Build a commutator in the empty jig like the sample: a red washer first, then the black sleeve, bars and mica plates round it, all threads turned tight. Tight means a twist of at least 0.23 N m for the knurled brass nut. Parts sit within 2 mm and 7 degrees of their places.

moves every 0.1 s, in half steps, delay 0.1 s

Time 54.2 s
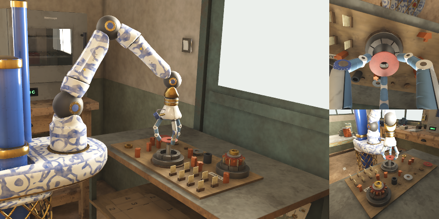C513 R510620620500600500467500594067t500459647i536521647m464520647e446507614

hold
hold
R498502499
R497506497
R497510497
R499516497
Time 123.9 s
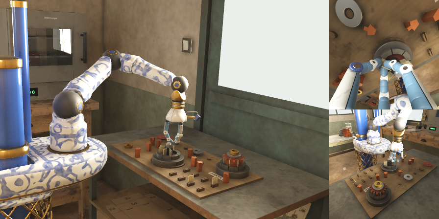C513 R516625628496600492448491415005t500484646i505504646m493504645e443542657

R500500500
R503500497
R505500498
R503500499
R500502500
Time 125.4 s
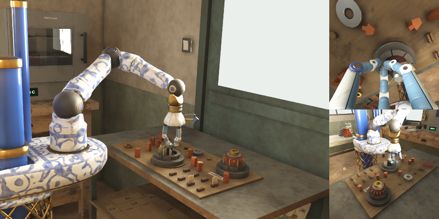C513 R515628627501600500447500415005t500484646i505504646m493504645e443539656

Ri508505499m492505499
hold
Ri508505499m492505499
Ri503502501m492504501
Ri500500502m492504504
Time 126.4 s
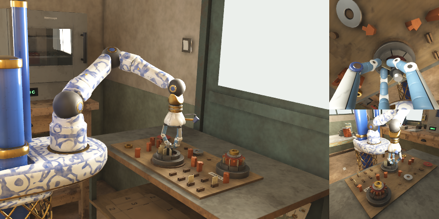C513 R515627627500600500447500415014t500484646i513508646m487507645e444539656

Rm499502501
Rm496503500
Rm494504499
Rm492504499
Rm490504499
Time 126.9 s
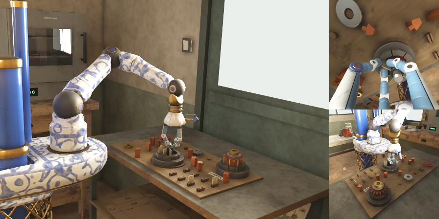C513 R515628627500600500447500415013t500484646i512508646m488508645e443539656

Rt500498500i503501501m492503502
R498490499t500496500i505502501m496502504
R498472499500498500500t500496500m496503505
R500448494500488500500m497502504e491476490
R504426484500474500500m500500501e493464480
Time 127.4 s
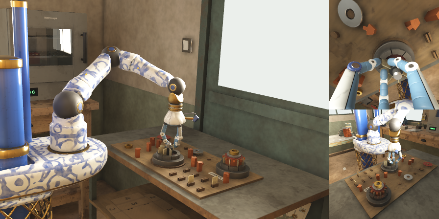C513 R515624627500600500449500414024t500481646i517510647m481511647e442536655

R510426463500460500500m502499499e504458467
R516444438500450500500e521460457
R524472413500438500500e540464447
R528498395500424500500e557470438
R530518387500414500500e566480431
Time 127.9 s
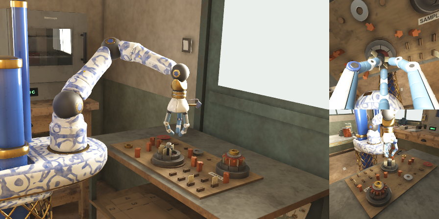C513 R519610612500600501491501400024t500480646i517510647m483510647e449526642

R530534387498408499500e568488430
R529542389498406499500e567496428
R529544389498408499500e566502425
R529544389498416499500e564510426
R526544390498424499500e560516425
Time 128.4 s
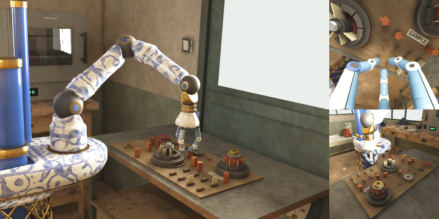C513 R527620582498600500567501426024t500480646i517510647m483510647e468526623

R522548406499440497500e552522434
R516550431499458497500
R511546461499476497500
R504540484498490499500
R501526496
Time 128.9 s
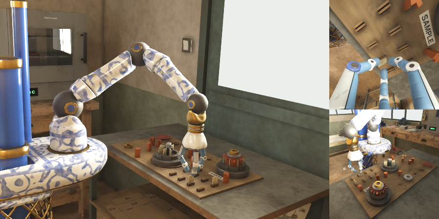C513 R531633563499600499591501459024t500480646i517510647m483510647e478532611

hold
R500500500501500498500
hold
hold
Rt500501500i499500500m501500500
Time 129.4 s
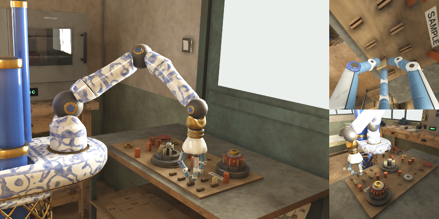C513 R531635563499600499592500460024t500480646i517510647m483510647e478532611

Rt500515499i496498500m510494499
hold
Rt500512498m511494498
Rm507496498
Rt500505498m510494496
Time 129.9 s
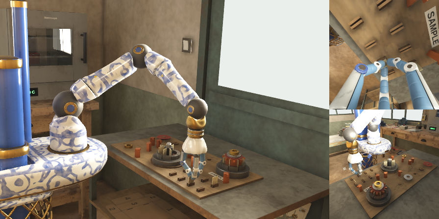C513 R531635563499600499591500460006t500493646i514508647m491506646e478532611

Rt500506497m513491493
Rt500508496m515490491
Rt500509495m515488489
Rt500510494m515487488
Rm514486489
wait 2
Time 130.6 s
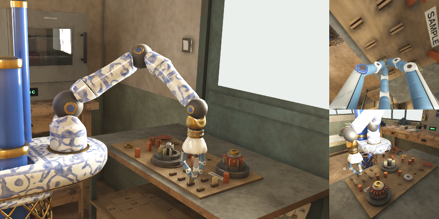C513 R531635563499600499591500460004t500494645i514508647m494505646e478532611

R500480500
R499460504
R495446524499504502500
R490442548499508504500
R486448580499516504500e456476556
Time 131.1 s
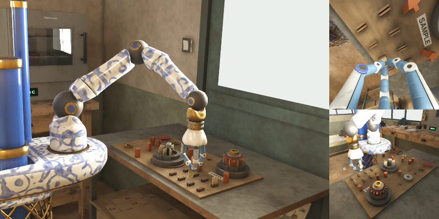C513 R530625568499600498590501457004t500494645i514508647m494505646e473527614

R482460607499522504500e449484570
R479472625498524506500e447492574
R478478627497526507500
R478480627497528507500
R476482626498528506500
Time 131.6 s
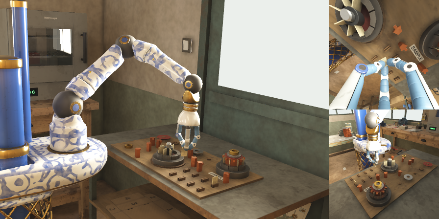C513 R525617599494600496578502438004t500494645i514508647m494505646e459525632

R478486616499522504500e458510552
R482494600500516504500
R489514571500512504500
R492532542
R497540518
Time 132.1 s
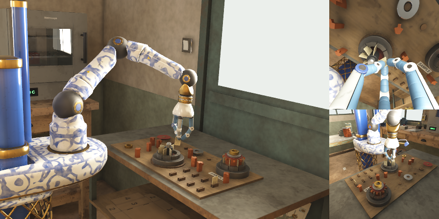C513 R521617621491599496569503428004t500494645i514508647m494505646e452527641

R498536506
R501522498
R501508498
hold
hold
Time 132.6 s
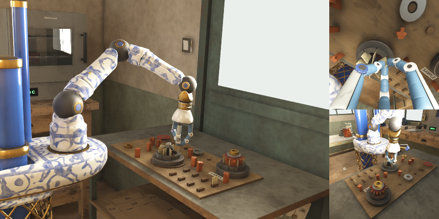C513 R521624622491600496569504428004t500494645i514508647m494505646e453530643

hold
R500500496501502498500
R498500493
hold
R500502500
R500504500
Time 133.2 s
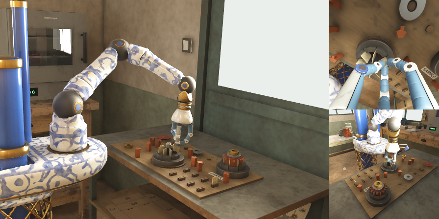C513 R520624621492600497568503427004t500494645i514508647m494505646e453530643

hold
R500502500
R500502500
R500502500
hold
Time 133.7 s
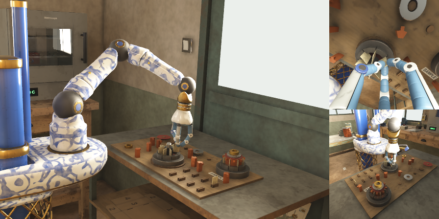C513 R521625622492600497568503427004t500494645i514508647m494505646e453530643

R500502500
R498502499
R496504499500500496500
R494508500501500492500
R494510500502500490500
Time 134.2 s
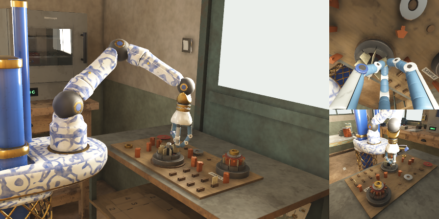C513 R520626621494600497568501427004t500494645i514508647m494505646e452529643

R494510500504500491500
R494508498504500491500
R496504499
hold
R500500500
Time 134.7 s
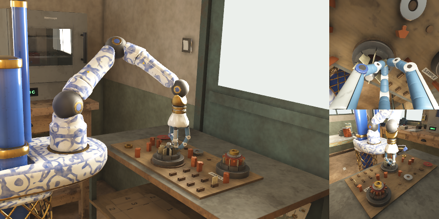C513 R519628621500600499569499427004t500494645i514508647m494505646e450527643

hold
Rt500490501m492505500
Rt500488500
Rt500490498m492505500
Rt500493500m494504500
Rt500499502m498500501
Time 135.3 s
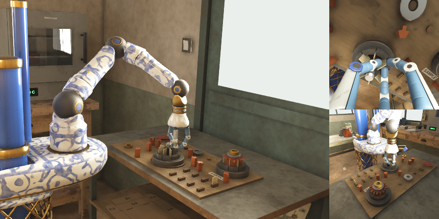C513 R519628621500600499569499427016t500483644i513508647m487509646e450527643

Rt500502502m500499501
Rt500505502m502498501
hold
Rt500501500
hold
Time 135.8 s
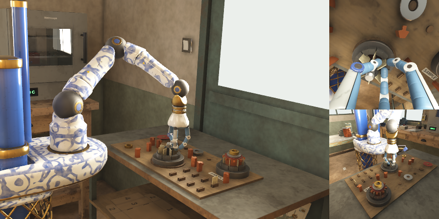C513 R519628621500600499569499427014t500486647i513508647m487508647e450527643

hold
R500478500500498500500t500495500i503502500m496502500
R502456494500494500500t500495500i504502500e487486495
R511440478500484500500
R521440457500470500500t500498500
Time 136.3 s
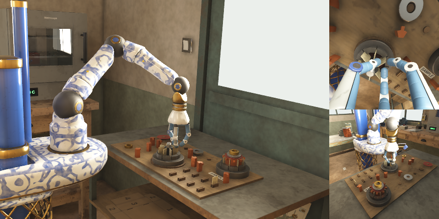C513 R519622620501600499571499429021t500481647i516509647m484509647e448524641

R540458426500452500500
R552482400500436500500
R560508386500424500500
R562522380500414500500e581518425
R561532382500410500500e581530425
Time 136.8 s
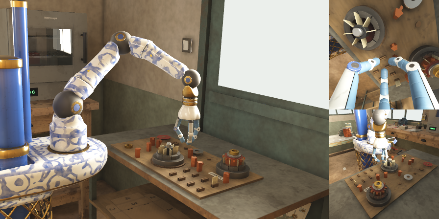C513 R530615601500600499595500469024t500480647i517510647m483510647e459522628

R559538383500412500500
R559540383500418500500
R557540387499426497500
R549544408499444497500
R535546432499462497500
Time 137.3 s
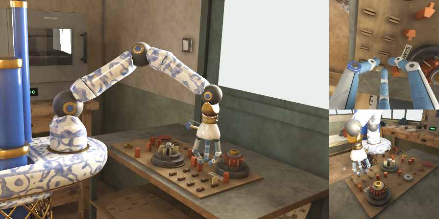C513 R547626567499600500588501547024t500480647i517510647m483510647e482534601

R521546463499480497500
R508540486499492497500
R502524501
R499508502500500500500
hold
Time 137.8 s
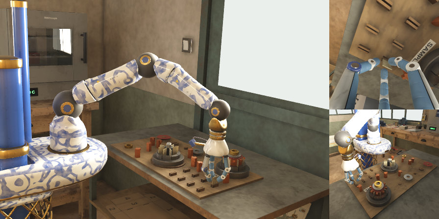C513 R550636560499600499581501559024t500480647i517510647m483510647e486540597

hold
R500500500t500505500i491495500m508495500
Ri490494499m511494498
Ri489494498m512493497
Rt500501500i492495497
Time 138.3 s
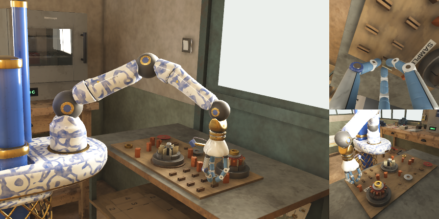C513 R550636560499600499581501559007t500485647i509505646m492505646e486540597

Ri494497497m505497498
Ri491496496m507496497
Ri488496494m510496495
Ri485496492m512496493
Ri483497490m515498491
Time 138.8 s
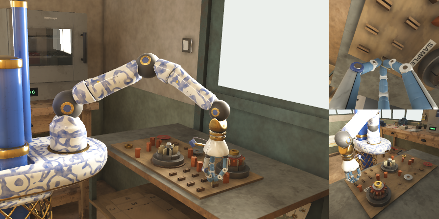C513 R550636560499600499581501559004t500484647i506502645m493501646e486540597

Rt500501499i482498489m517499490
Rt500502498i481499489m518500489
hold
R500496500
R500478500e495494507
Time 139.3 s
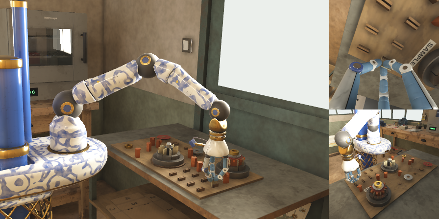C513 R550635560499600500581501559003t500485646i505502645m493502645e486540597

R499460504500496500500
R487452523500480500500
R474454544501462498500
R458462567501438496500
R450472583503416499500
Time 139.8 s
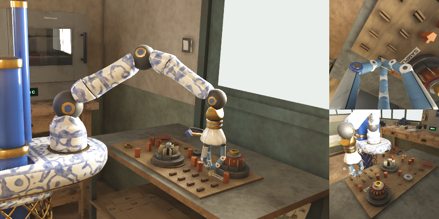C513 R547626567500600500568500573003t500485646i505503645m493502645e481533600

R448478587504406500500
R453480580504404500500e453452511
R455480577504402501500e458460509
R455482577506400502500e462466504
R454482579505402504500
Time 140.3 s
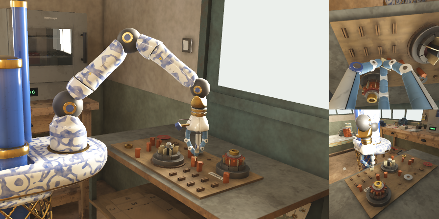C513 R533620591499600504479496598003t500485646i505503645m493502645e465516605

R453482580503404503500
R450482583503410503500
R450486583503420503500
R462506564503444503500
R477526542501468503500
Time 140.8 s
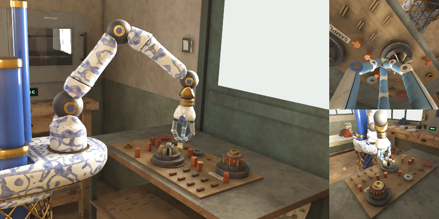C513 R520617611493600504418492557003t500485646i505503645m493502645e457510606

R490538520501486503500
R498538506
R501524498
R501508498
hold
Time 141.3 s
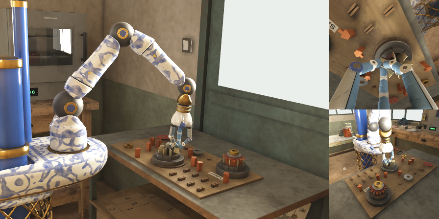C513 R519624613492600504415491552003t500485646i505503645m493502645e460512608

hold
R500500500
R497502501
R497504503
R497504503
R499504502
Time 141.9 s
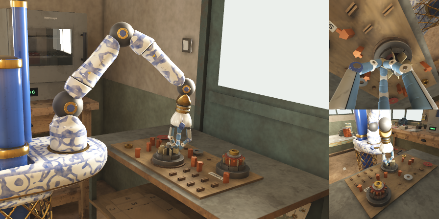C513 R519625614492600504415491552003t500485646i505503645m493502645e460512608

R500502500
hold
R500502500
hold
hold
R500502500
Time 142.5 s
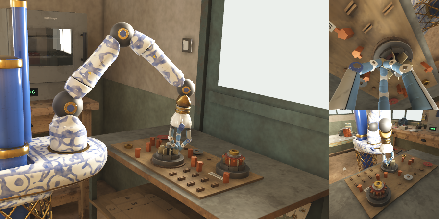C513 R519625614492600504415491552003t500485646i505503645m493502645e460513608

R497504501497500497500
R495508502496500494500
R492508503495500491500
R495510502495500491500
R495510502495500491500
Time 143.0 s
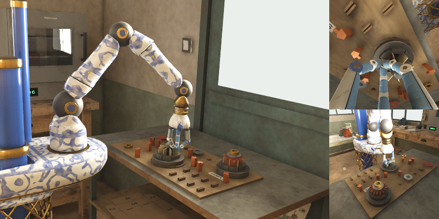C513 R518627614496600501415496552003t500485646i505503645m493502645e458512610

hold
hold
R500500500
hold
Rt500499502i509505502m493504500
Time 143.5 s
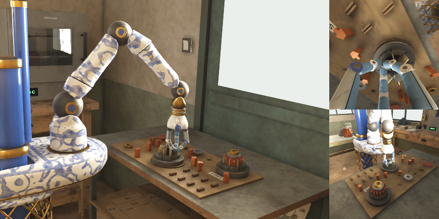C513 R517628615499600499415500552003t500485646i505503645m493502645e457511610

Ri508505500m492505500
Ri508504500m492504500
Ri509505500m491505500
Rt500500499i512506502m490505501
Ri513508504m490505502
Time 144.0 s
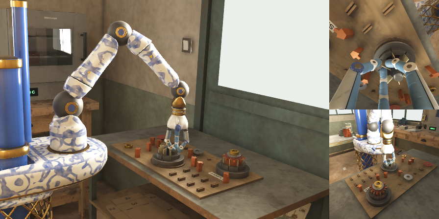C513 R518628614499600499415500552014t500484647i512506643m486506643e457511610

R497502501i511507506m492505505
Ri504504504m499501504
Ri499502503m505499502
Ri496501502m508497501
Ri495501502m508498501
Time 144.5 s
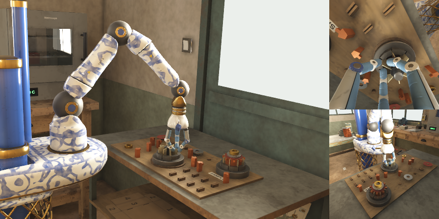C513 R518628615499600499415500552014t500484646i513507645m487506645e457511610

Ri498501503m506498500
Ri503502503m499500499
Ri508503502m495501498
Ri511502500m491503499
Ri510501499m494502499
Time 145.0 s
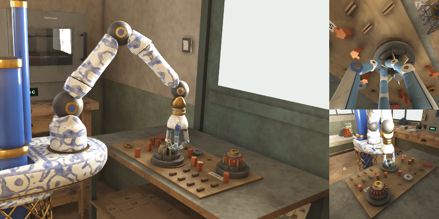C513 R517628615499600499415500552009t500484646i509506647m490505645e457511610

Ri510501499m495503501
Ri511504500m496503502
Ri510506502m496503503
R498490499i503503502m498501501
R497474501i498500501m500500499
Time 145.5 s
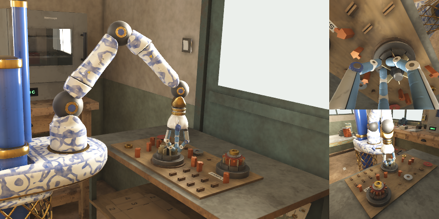C513 R517628614499600499415500552016t500484646i516505643m486506644e457511610

R496452509t500499500i497499500
R491434522t500492500i502503501m494504501
R483442547500498500500t500486500i510508502m487509503e460482510
R474462578500496500500t500487500i511509502m487509503
R467492601500496500500t500492500
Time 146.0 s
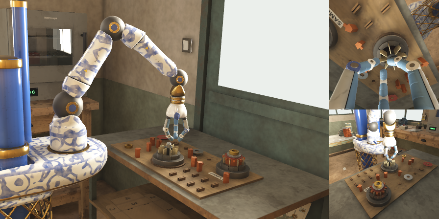C513 R515616619499600499415500552028t500477647i518509645m481510645e450507610

R460516611500496500500i504504501m497503501
R460530613500496500500i502502500
R459536615502496501500
R463538606502496501500
R468538591
